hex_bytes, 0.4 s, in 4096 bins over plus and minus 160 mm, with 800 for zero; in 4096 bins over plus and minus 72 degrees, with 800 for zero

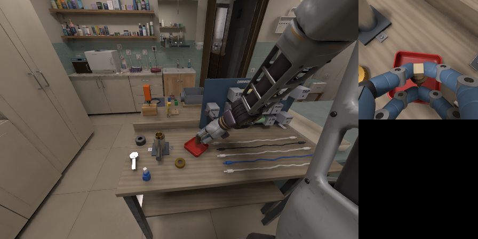R 109 404 442, -45 81 38, 64 0 77, 4, tips 18 -9 145, 18 11 145, -18 4 146, -18 -5 146. Camera 493, 0 56 83, 100 0 0

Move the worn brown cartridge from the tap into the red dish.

7767C0907800800800FFF800800800800800800800800800800800800
